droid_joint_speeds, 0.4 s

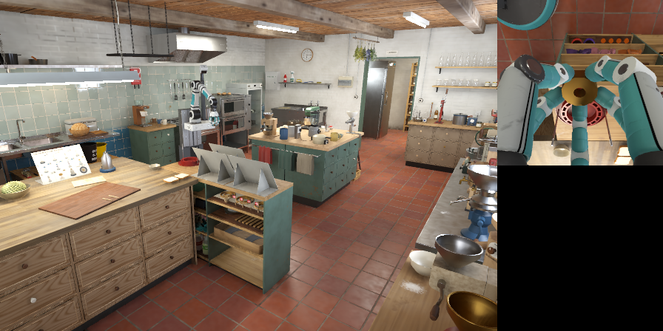R joints 0 3 117 0 60 40, 490 1 358, 0 0 -100, 77 -64 0, 31, tips 0 -24 146, 22 -8 146, 14 19 146, -14 18 146, -23 -8 146. Torso joints 860. Base. Camera 3528 -1881 975, -75 59 -30, 62 79 0

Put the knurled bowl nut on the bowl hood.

[0.00, 0.00, 0.00, 0.00, 0.00, 0.00, 0.90, 0.000, 0.000, 0.000, 0.000, 0.000, 0.000, 0.000, 0.000, 0.000, 0.000, 0.000, 0.000, 0.000, 0.000, 0.000, 0.000, -0.218, -0.184, 0.138]
